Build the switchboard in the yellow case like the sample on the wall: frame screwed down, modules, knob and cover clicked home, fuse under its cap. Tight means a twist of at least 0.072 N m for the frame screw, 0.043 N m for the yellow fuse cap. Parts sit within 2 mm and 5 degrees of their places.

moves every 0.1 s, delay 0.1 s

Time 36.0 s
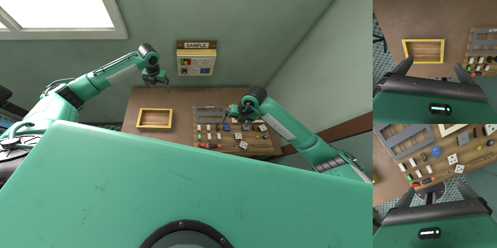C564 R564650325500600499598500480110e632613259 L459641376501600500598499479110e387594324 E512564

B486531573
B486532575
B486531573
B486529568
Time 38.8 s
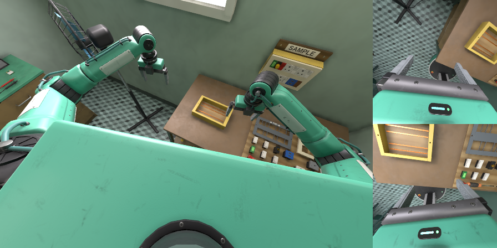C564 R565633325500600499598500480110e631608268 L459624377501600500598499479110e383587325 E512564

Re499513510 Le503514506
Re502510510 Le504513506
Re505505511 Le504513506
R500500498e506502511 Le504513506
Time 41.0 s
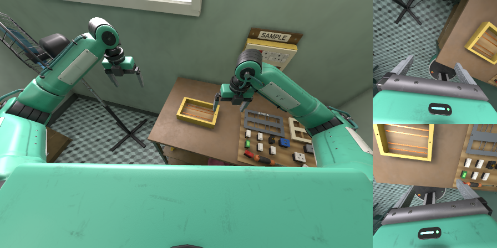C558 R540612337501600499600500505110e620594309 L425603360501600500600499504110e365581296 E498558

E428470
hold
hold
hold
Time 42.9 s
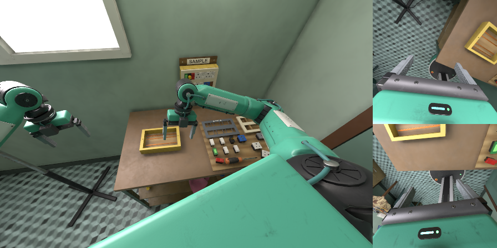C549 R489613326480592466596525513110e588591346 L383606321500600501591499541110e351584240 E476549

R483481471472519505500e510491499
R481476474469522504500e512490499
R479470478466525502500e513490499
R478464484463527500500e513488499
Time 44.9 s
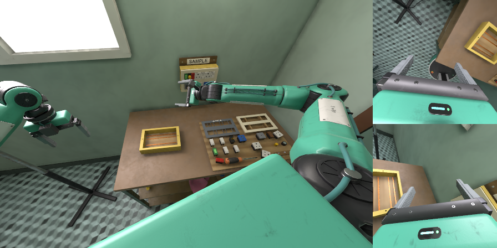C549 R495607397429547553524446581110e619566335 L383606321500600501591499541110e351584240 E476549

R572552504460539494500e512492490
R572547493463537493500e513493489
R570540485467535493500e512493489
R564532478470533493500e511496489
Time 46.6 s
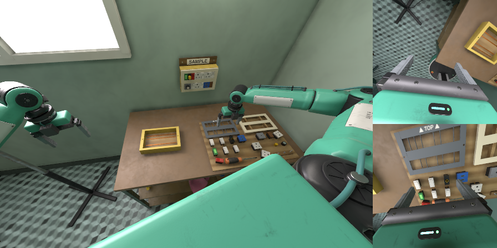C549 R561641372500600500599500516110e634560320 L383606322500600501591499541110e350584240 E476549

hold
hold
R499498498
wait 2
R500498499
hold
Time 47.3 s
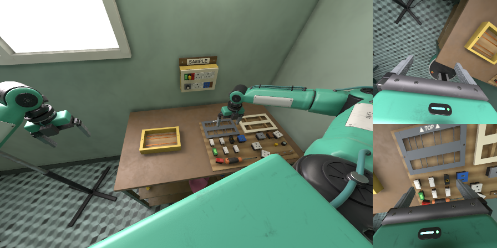C549 R561641372500600500599500516110e634560320 L383606322500600501591499541110e350584240 E476549

R500500500500500500470
R500506504
R501512511
R502521520
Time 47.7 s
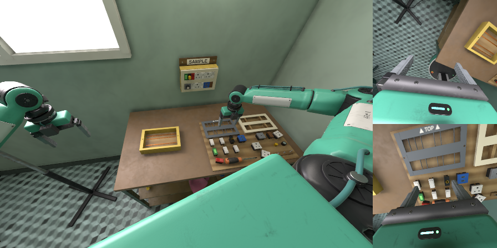C549 R561643374500600500599500516080e634560321 L383606322500600501591499541110e350584240 E476549

R502530525e483508519
R501536521e482509519
R501537512e485510515
R501531504
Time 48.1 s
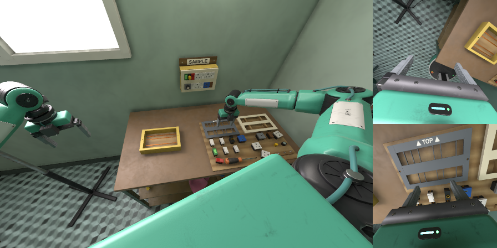C549 R562659383500600499599500516080e626565328 L383606321500600501591500541110e351584240 E476549

R500520501
R500510499
hold
hold
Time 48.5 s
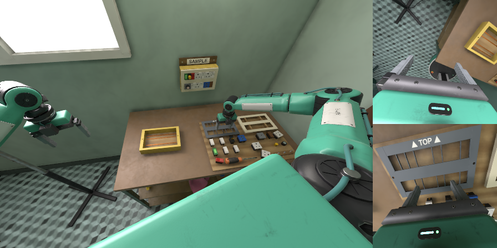C549 R562665384500600500599500516080e625566330 L383606321500600501591499541110e350584240 E476549

hold
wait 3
R499505498
R498511498
R498514498
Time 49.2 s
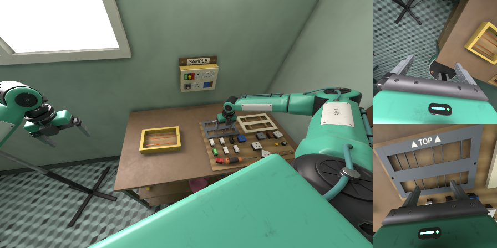C549 R562667384500600500599500516080e624567330 L383606321500600501591499541110e350584240 E476549

R497514498501501500500
R498512499
R500509499
R500505498
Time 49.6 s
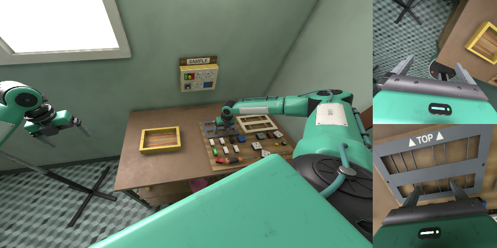C549 R561673384500600500599500515080e622569331 L383606321500600501591499541110e351584240 E476549

hold
hold
R500498499500500500460
R500498499500500500460
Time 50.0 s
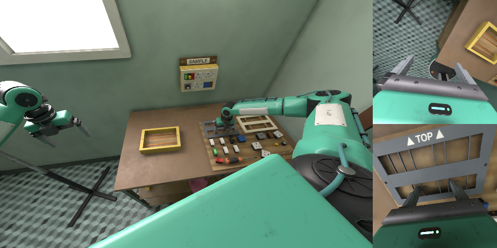C549 R561674383500600500599500515074e622570332 L383606321500600501591499541110e351584240 E476549

R500499500500500500460
R500499499500500500490
R500499499500500500490
R500499499500500500490
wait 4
R500489499
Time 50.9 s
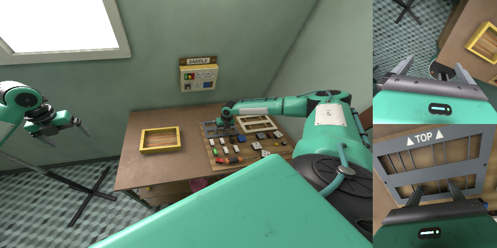C549 R561674384500600500599500515069e622570332 L383606321500600501591499541110e351584240 E476549

R499478499
R495466497
R490460493e504487498
R476468487e497492504
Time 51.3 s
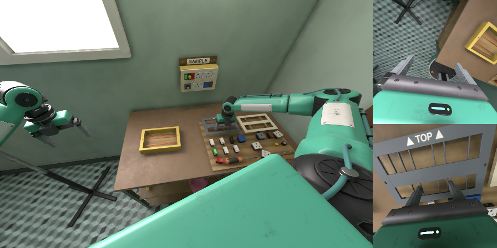C549 R559661382500600500599500515069e625566329 L383606321500600501591500541110e350584240 E476549

R464480481e489497511
R457491478
R454497477
R454499477500501500500
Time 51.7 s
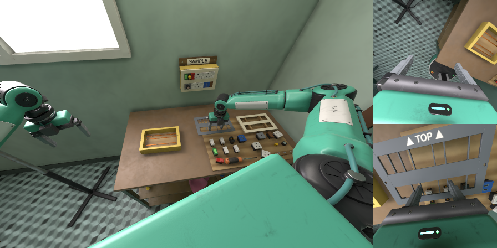C549 R544656375500600500599500515069e621565333 L383606322500600501591499541110e351584240 E476549

R453498478
R453499480e467507522
R452499482e464507522
R452498485e461508521
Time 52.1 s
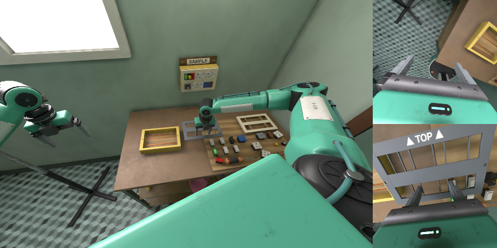C549 R520656365500600500599500514069e605569344 L383606321500600501591500541110e351584240 E476549

R451499486e458509520
R451499487e456509518
R451499488e455508516
R451498490500501501500e453507514
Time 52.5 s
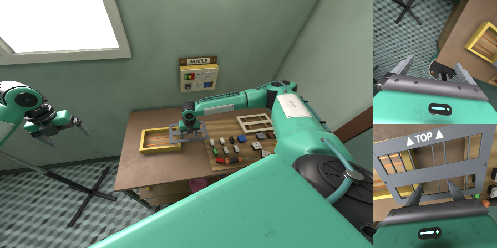C549 R498656359501600500599499514069e586573352 L383606321500600501591499541110e351584240 E476549

R450498492e451506512
R450499494
R451499496
R453498497501500500500
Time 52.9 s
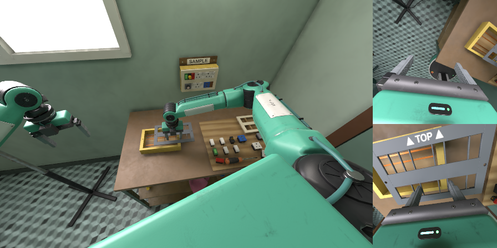C549 R476656357500600499599500513069e566576356 L383606321500600501591499541110e351584240 E476549

R457498497
R467499498
R479498499e477501499
R491498499e488498500
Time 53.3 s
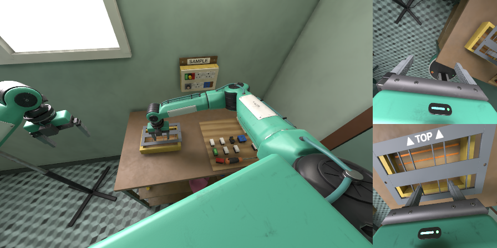C549 R461656356501600500599499513069e551578356 L383606321500600501591499541110e351584240 E476549

R498498499500501501500
R501499499
hold
hold
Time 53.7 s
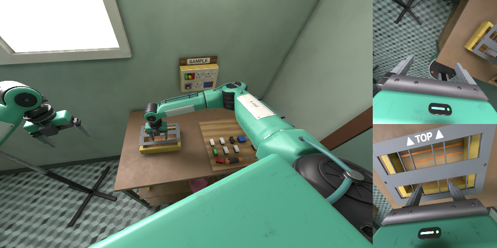C549 R460656356500600500599500512069e550577356 L383606321500600501591499541110e351584240 E476549

hold
R502499500
hold
R502499499
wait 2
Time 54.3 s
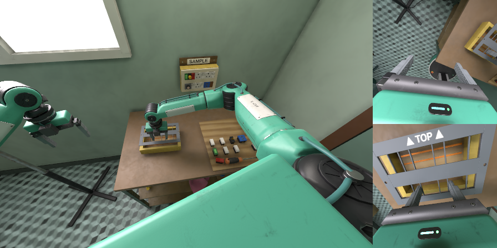C549 R460656356500600500599500512069e550577356 L383606321500600501591499541110e351584240 E476549

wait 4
R500505500
R499512500
R499513499
R499511500
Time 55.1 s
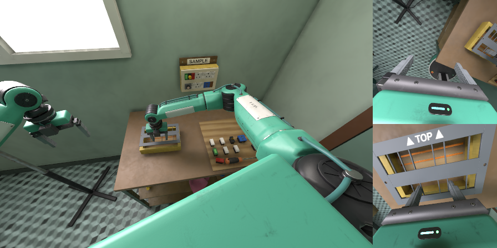C549 R460660356500600500599500512069e549579356 L383606321500600501591499541110e351584240 E476549

R500510500
R501509499
R502508499
R501507500
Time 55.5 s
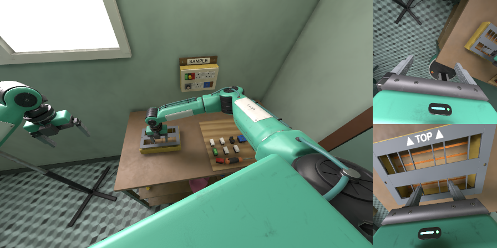C549 R459664356500600500599500512069e549582355 L383606321500600501591499541110e351584240 E476549

R501504500
hold
hold
R501500499500500500511
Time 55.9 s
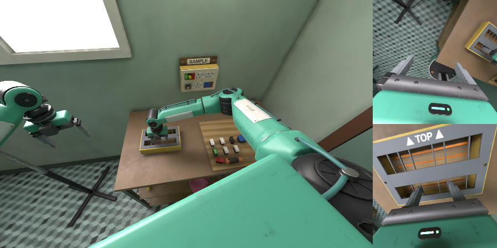C549 R459666357500600500599500512069e548583355 L383606321500600501591499541110e351584240 E476549

hold
hold
hold
R501493499501498500500
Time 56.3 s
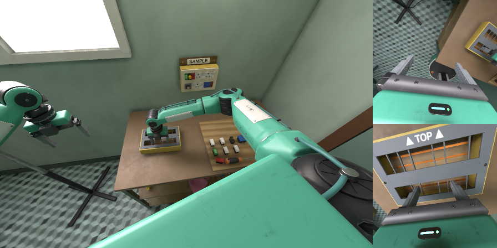C549 R459666356500600500599500512080e548583355 L383606321500600501591499541110e351584240 E476549

R502484499501496500500
R511475499500493500460e510483505
R525471498500490500460
R539475497500488500460
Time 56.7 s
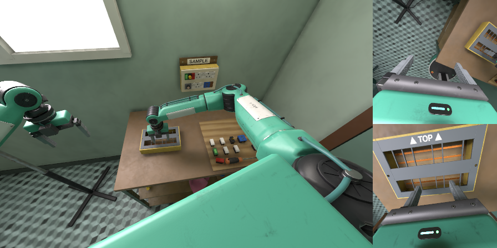C549 R465657356500600501597500522053e555576357 L383606321501600501591499541110e351584240 E476549

R549488495499488500471
R554497495499487500500
R554499495500487500500e550493493
R554499495500487500500e547489491
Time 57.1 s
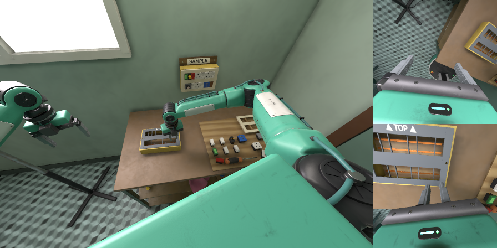C549 R486654354499600500591500541024e576573355 L383606321500600501591499541110e351584240 E476549

R554500495500487499500
R554500495500487499500
R555500494499487499500
R554500494499487500500
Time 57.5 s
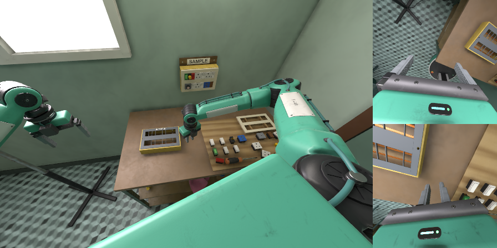C549 R510654352500600500581500559024e599569348 L383606321500600501591499541110e351584240 E476549

R554500495500487500500
R553499495500487499500e544488473
R553499494500487499500
R553499494500487500500
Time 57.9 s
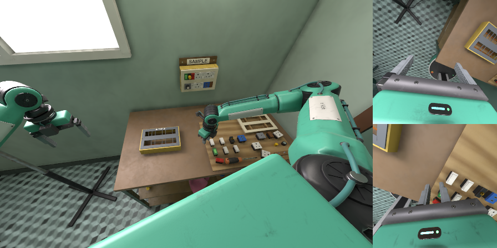C549 R534654350500600500567500574024e620564335 L383606321500600501591499541110e351584240 E476549

R554500495500488500500
R553500495500488499500
R553500494500487499500
R553499494500487500500
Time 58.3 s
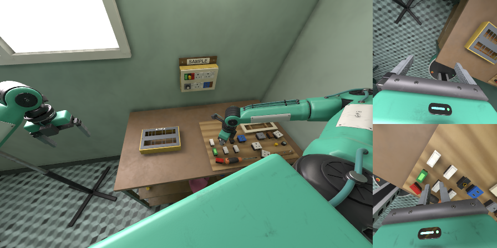C549 R555654349500600500553500585024e633562321 L383606322500600501591499541110e350584240 E476549

R553499494500487500500
R553499495500487499500
R553499495500487499500
R553499494500487500500e517492459
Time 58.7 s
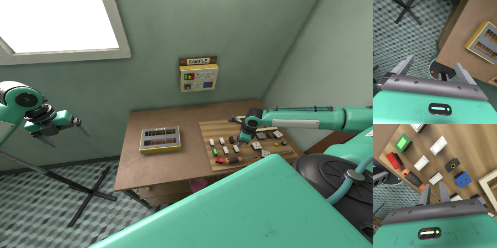C549 R582654346500600500533500594024e648556296 L383606322500600501591499541110e350584240 E476549

R553499495500487500500e515495460
R553499495500487500500e510495463
R553499494500487500500e507494467
R553500494501486499500e506492469
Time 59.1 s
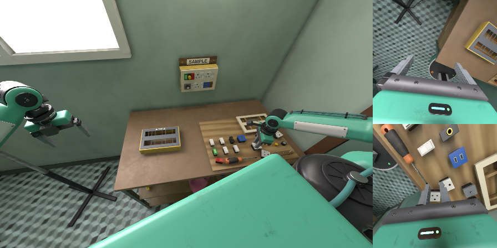C549 R603654345499600500516500599024e652554282 L383606322500600501591499541110e350584240 E476549

R553499495501486499500e504494473
R553499495500487500500e503494476
R553501495500487500500e502496480
R547509495500489499500e501497490
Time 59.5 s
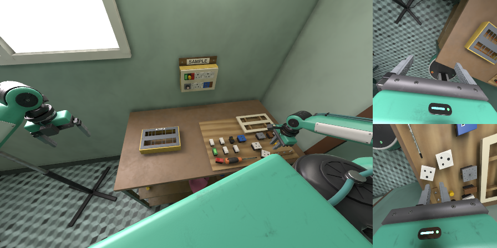C549 R629654343499600500493500600024e654551267 L383606322500600501591499541110e350584241 E476549

R537521496500492499500e500501503
R524527497500495500500e499503512
R510524498e499504513
R502516498
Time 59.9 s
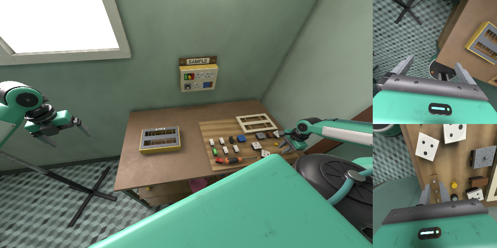C549 R641665341499600500484500599024e654552270 L383606322500600501591500541110e350584240 E476549

R500505499501500499500
hold
hold
hold
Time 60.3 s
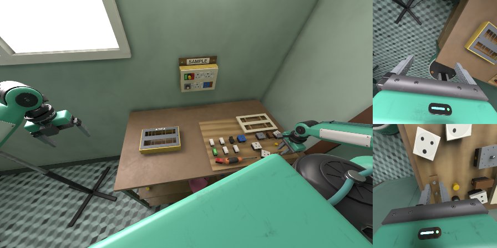C549 R641667342500600500484500599024e654552271 L383606322500600501591500541110e350584240 E476549

hold
R499499499
R498499499
hold
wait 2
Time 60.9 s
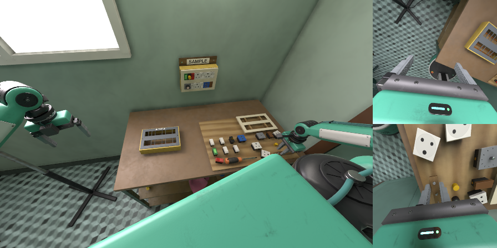C549 R641667342500600500484500599024e654552271 L383606322500600501591500541110e350584240 E476549

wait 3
R499504499
R499509498
R499511498500501500500
R499509498
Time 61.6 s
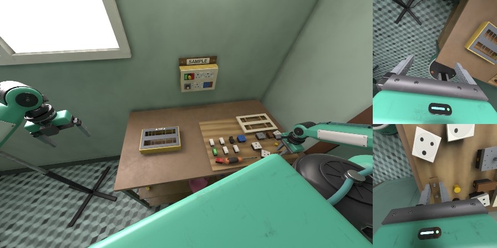C549 R640670341500600500485500599024e653552274 L383606322500600501591500541110e350584240 E476549

R500504498
R500500499
hold
R499499499500500500497
hold
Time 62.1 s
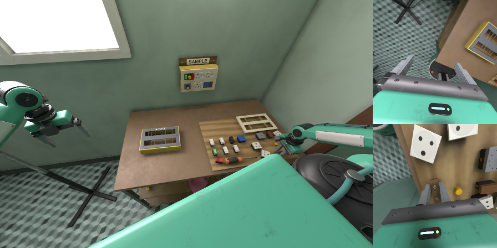C549 R640672341500600500485500599024e653553275 L383606322500600501591500541110e350584240 E476549

R500499499500500500497
hold
R500498499500500500497
hold
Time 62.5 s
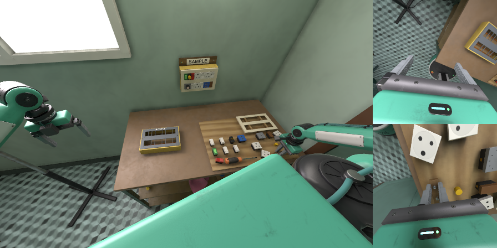C549 R640672341500600500485500599015e653553275 L383606322500600501591500541110e350584240 E476549

R500499499500500500497
hold
R499499499501500500497
hold
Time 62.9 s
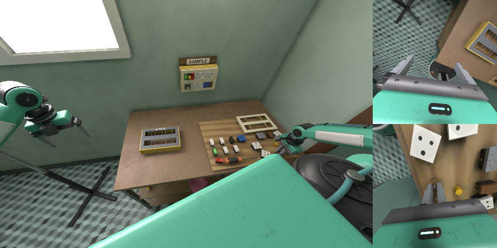C549 R641672341499600500485500599009e653553275 L383606322500600501591500541110e350584240 E476549

R500498498500500500497
hold
hold
hold
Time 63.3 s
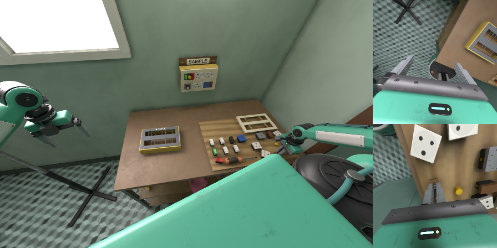C549 R641672341499600500485500599008e653553275 L383606322500600501591500541110e350584240 E476549

R499489499
R498477499
R494466500e502497481
R486460501e502496480
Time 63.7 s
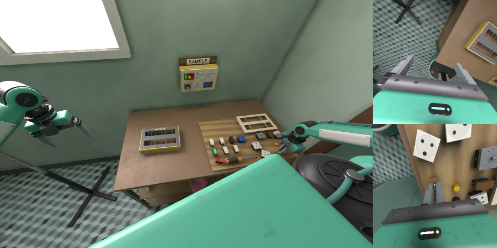C549 R639663341499600500485500599008e654551269 L383606322500600501591500541110e350584240 E476549

R470468504e500500495
R456482507
R449493509
R448497509
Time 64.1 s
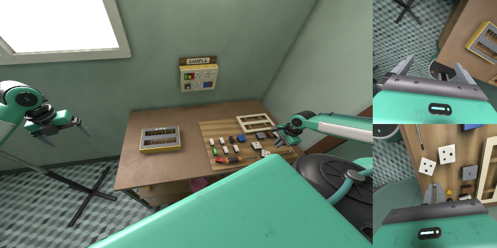C549 R622653345500600500485500599008e654551271 L383605322500600501591499541110e350584241 E476549

R448499508
R448499508500501500500
R448499508
R448499509
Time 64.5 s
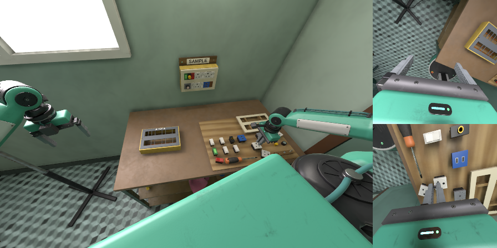C549 R602653348500600500486500599008e652552282 L383605322500600501591500541110e350584241 E476549

R447499509
R448499508
R448498508
R448498508
